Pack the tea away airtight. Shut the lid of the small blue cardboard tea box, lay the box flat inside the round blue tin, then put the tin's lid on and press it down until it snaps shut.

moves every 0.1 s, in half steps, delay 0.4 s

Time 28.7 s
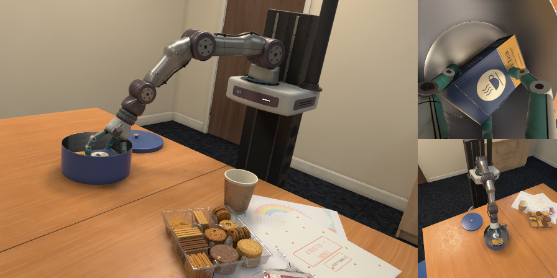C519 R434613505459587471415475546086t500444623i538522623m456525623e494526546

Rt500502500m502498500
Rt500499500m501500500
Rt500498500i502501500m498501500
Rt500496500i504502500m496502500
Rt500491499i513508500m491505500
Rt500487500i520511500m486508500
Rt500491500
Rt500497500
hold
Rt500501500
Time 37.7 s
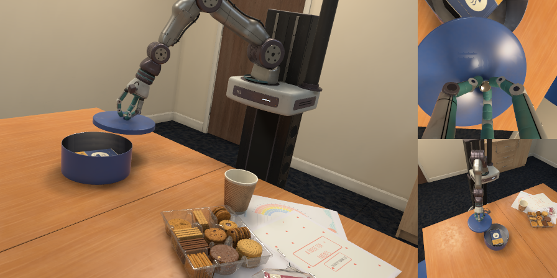C519 R441589540462591484423479561012t500485622i508505622m488507622e495491565

R481496404496486505500
R486512428498488504500
R492524453
R497520477i483489488m519488487
hold
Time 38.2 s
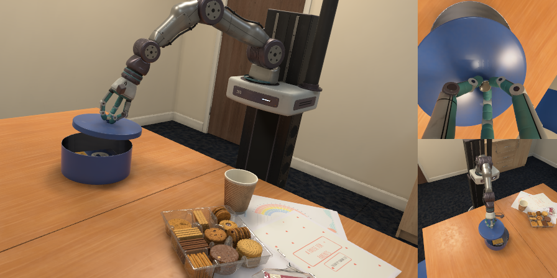C519 R435585512462589476416477549012t500485622i508505622m488507622e496500553

R502500501499500502500
hold
hold
hold
R498508499500498500500
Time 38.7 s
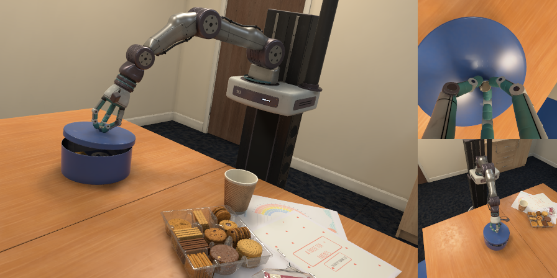C519 R433588504462589473414477545012t500485622i508505622m488507622e496510548

R498518499503498499500
R496520498
R495514498
R493506497500500500500
R493504497501500498500
R493506497502500496500
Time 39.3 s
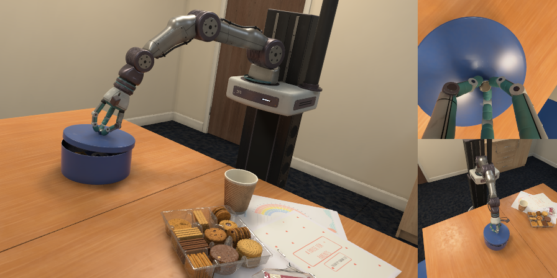C519 R433591503463589474413477544012t500485622i508505622m488507622e495512547

R495510498505500493500
R496512498505500493500
R497514501504500495500
R501514503502500496500
R501514503502500496500
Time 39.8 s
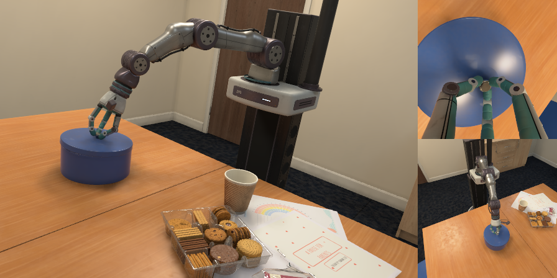C519 R431594502464590475413478544012t500485622i508505622m488507622e494518547

R501514503
R501512503
hold
hold
Rt500510496i486491491m515491491
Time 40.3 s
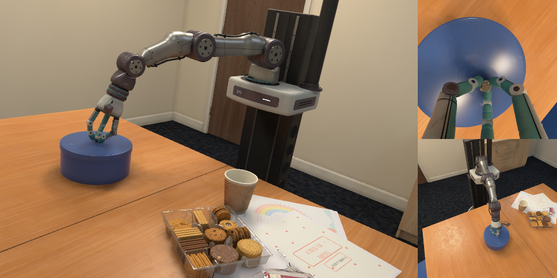C519 R431596502468592478412480543012t500485621i509505622m488507622e494527546

R501508503t500503499i495497498m505497498
R501506503t500499500i501500500m499500500
R501504503t500497500i503501500m497502500
R501502503t500495500i504502499m495503500
R501500503t500480501i520511500m483510501
Rt500470501i523513500m475514500
Rt500469501i518510501m474515500
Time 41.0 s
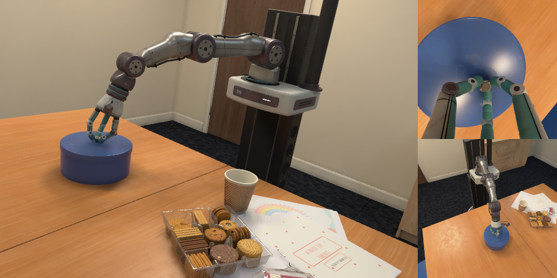C519 R431596502468592478412480543014t500485621i510506622m488507622e494528546

Rt500474500m478513499
Rt500479500m484509499
Rt500493501m493504500
R501496503t500506502i492496499m509495501
R503472503t500515500i484491496m520489499
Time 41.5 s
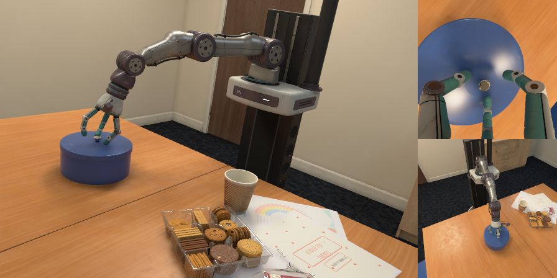C519 R431595502468592478412480543060t500462621i531518623m468519622e494527546

R507440510t500521497i478487492m527484494
R518414519t500500501i507504501m498501501
R525412522
R524430519t500490502
R516456514
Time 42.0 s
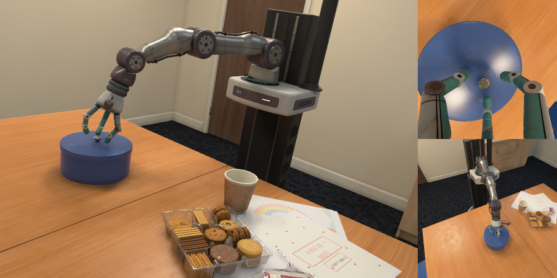C519 R431592502469592478412480543047t500466622i522513621m473515621e494525546

R508480508
hold
hold
hold
hold
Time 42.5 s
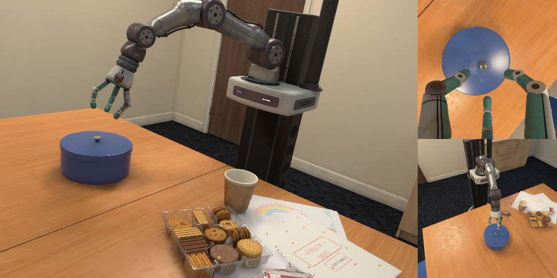C519 R436575505468592478412480543061t500462623i532519623m468519623e498502549

hold
hold
hold
hold
hold
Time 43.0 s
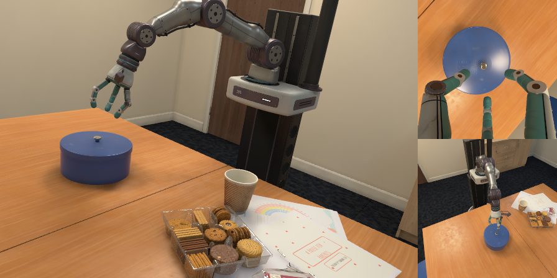C519 R436575505469592478412480543062t500462623i533519623m467519623e498502549

hold
hold
hold
hold
hold
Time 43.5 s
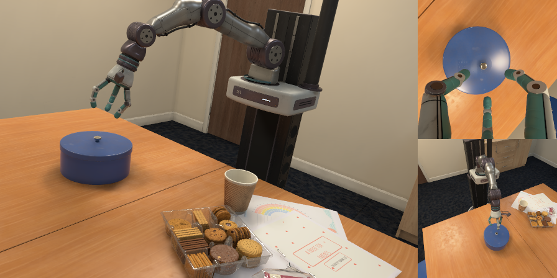C519 R436575505469592478412480543062t500462623i533519623m467519623e498502549

done
